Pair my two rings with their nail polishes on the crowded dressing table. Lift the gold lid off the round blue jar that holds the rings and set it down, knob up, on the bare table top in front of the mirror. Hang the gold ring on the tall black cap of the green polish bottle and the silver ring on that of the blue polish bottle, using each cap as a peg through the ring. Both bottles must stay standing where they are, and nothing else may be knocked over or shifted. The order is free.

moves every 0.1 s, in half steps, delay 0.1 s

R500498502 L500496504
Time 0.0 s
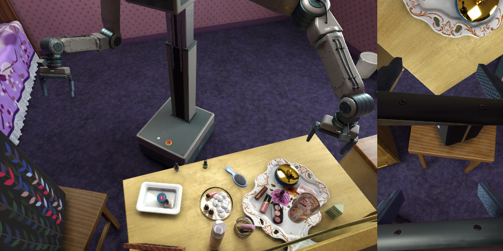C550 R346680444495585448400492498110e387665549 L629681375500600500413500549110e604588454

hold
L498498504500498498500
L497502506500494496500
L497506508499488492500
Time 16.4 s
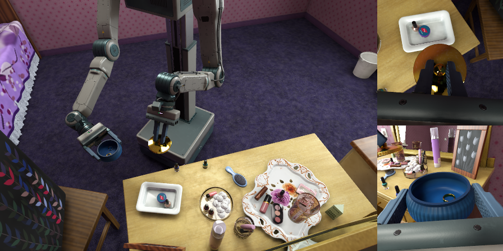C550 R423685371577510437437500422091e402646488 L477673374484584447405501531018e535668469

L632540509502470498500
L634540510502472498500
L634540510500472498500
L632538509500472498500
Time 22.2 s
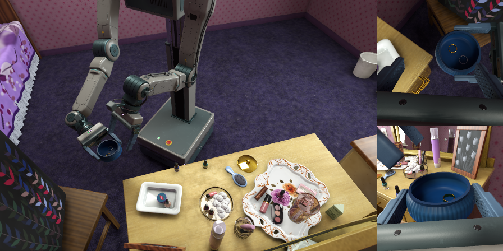C550 R422685371577510437437500422091e402646488 L429671373461582458427500568104e489666468

L439498501500504500500
L471496503
hold
hold
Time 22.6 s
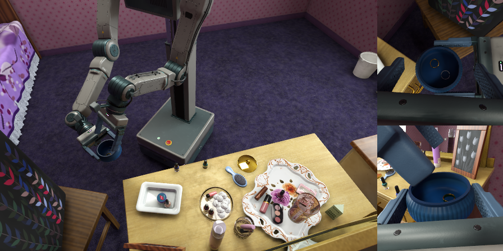C550 R422685371577510437437500422091e402646488 L421671373460582459428500570104e482664468

hold
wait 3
L502498502
hold
hold
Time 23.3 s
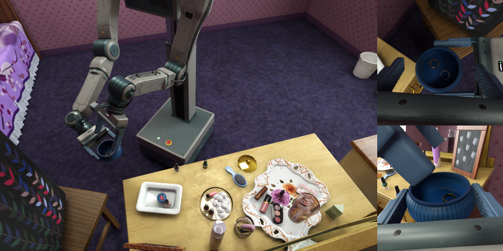C550 R423685371577510437437500422091e402646488 L421671373460582459428500570104e482664468

L502498502
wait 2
L498520502498500502500
L494544499
L492562499
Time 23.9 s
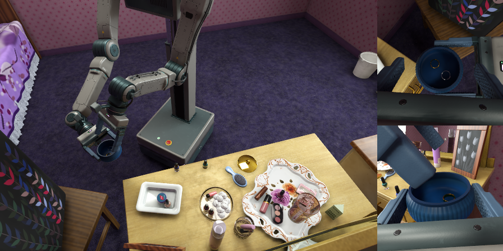C550 R423685371577510437437500422091e402646488 L421674373460582459428500570104e483664469

L492562497
L494554497
L496546500
L498530502
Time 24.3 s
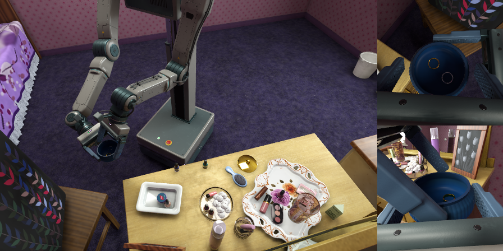C550 R423685371577510437437500422091e402646488 L420684372460582458428500570104e485665470

hold
hold
L500498502500500500460
L500496502500500500460
L500496502500500500460
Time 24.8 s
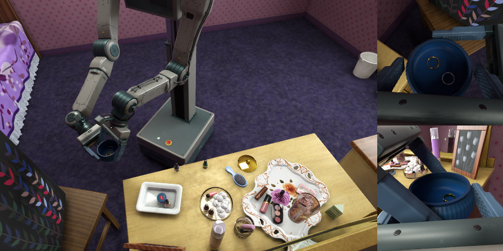C550 R423685371577510437437500422091e402646488 L420687372460582458428500570104e485666471

hold
L502496502500500500460
L500496504500500500490
L500496504500500500490
L500496504500500500490
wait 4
R502496502500500500515
hold
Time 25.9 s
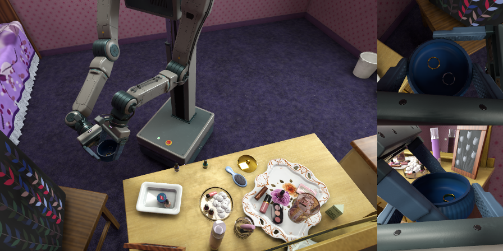C550 R422685371577510437437500422091e402646488 L420686372460582458428500570090e485665471

hold
hold
hold
hold
R488492515 L515496492
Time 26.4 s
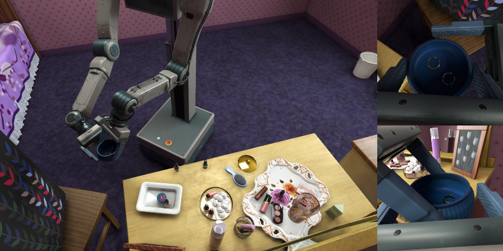C550 R423685371577510437437500422106e402646488 L420687372460582459428500570090e485665471

R466486532 L537496474
R439480553 L573498462500494500500
R417476571 L605500460500486500500
R406472584 L630504471500478500500
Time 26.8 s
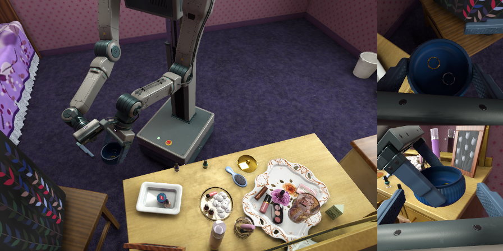C550 R414683378577511437437500422106e401652495 L429687366461582458426500568090e493666466

R399470589 L641506482498470500500
R404470583 L644506493498466500500
R415474573 L645508497498466500500
R437480553 L645510499500466500500
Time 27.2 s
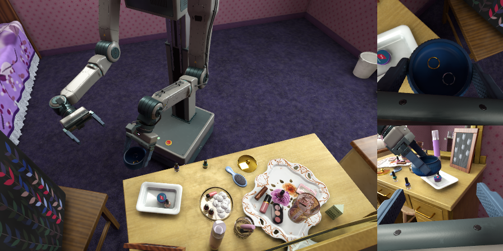C550 R398679391577511437437500422106e394659507 L453689364469581451415500553090e513669467

R466488530 L645510497500466500500
L647510497500464500500
L647508497500464500500
L647510499500466500500
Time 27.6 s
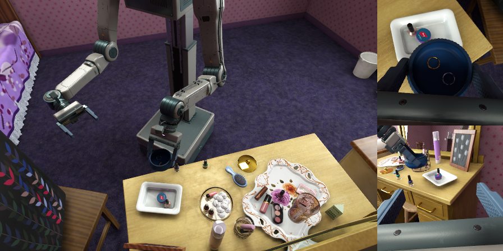C550 R394678395577510437437500422106e392661510 L478691363480582446406500535090e535668468

R500496502 L647508499500466498500
L645508501500466498500
L645508501500464498500
L645508501498464500500
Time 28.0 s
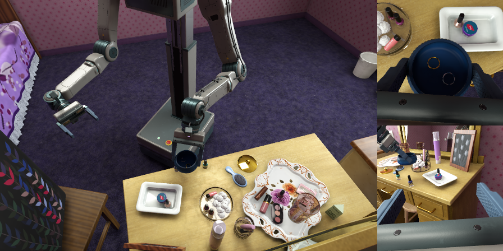C550 R394677395577510437437500422106e392660510 L502693363491582443401500515090e556661469

L645508501500466500500
L647508501500466500500
L647506501500466500500
L647508501500464498500
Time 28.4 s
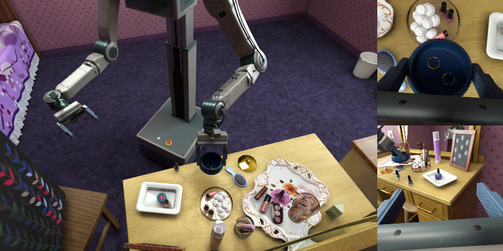C550 R394677395577510437437500422106e392660510 L527695362502582443400500495090e576649470

L645508501500464498500
L645508503500464498500
L645508503498466500500
L647506503498466500500
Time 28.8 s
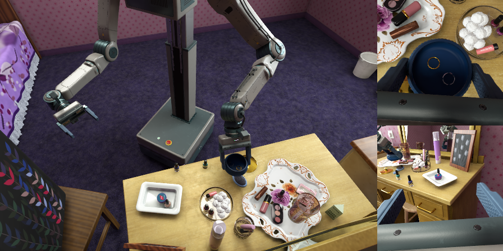C550 R394678395577510437437500422106e392660510 L552698362515582445403500475090e590635469

L647508503500466500500
L645510503500464498500
L642516505500464498500
L638528504500468498500
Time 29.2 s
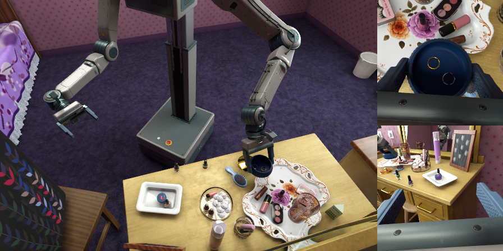C550 R394677395577510437437500422106e392660510 L576700362526582449410500455090e598623467

L631544501500480500500
L615560501500490500500
L593566501
L564564501
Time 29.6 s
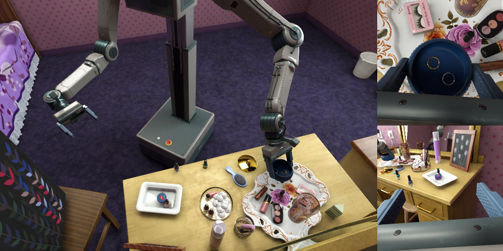C550 R394677395577510437437500422106e392660510 L597710362530582451415500447090e598623468

L538554502
L516536502498500498513
L504518502
L498504504500500500500
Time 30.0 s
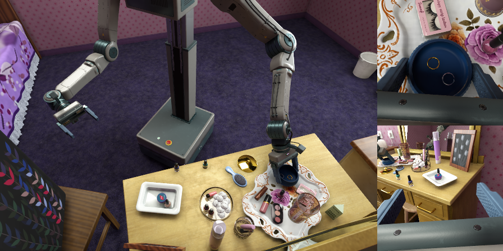C550 R394677395577510437437500422106e392660510 L602717361531582451415500447090e594629468

hold
hold
hold
hold
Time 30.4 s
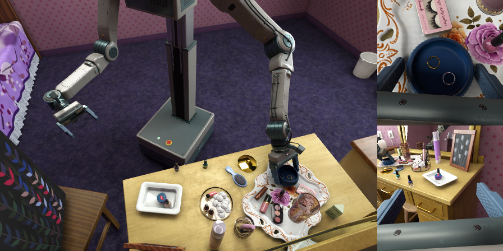C550 R394678395577510437437500422106e392660510 L602718362530582451415500447103e594630468

hold
hold
hold
hold
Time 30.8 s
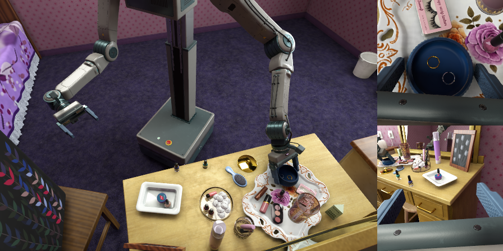C550 R394678395577510437437500422106e392660510 L602718362530582452415500447103e594630468

hold
hold
hold
R498498502
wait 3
L500484504504494504500
L499472506507486509500
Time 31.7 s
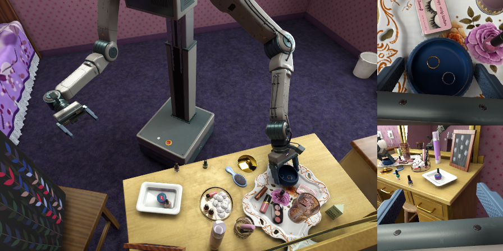C550 R394678395577510437437500422106e391660510 L602718362530582452415500447103e594630468

L499458506512476516500
L499454508514470520492
L501454506518468522500
L502462504517468524477
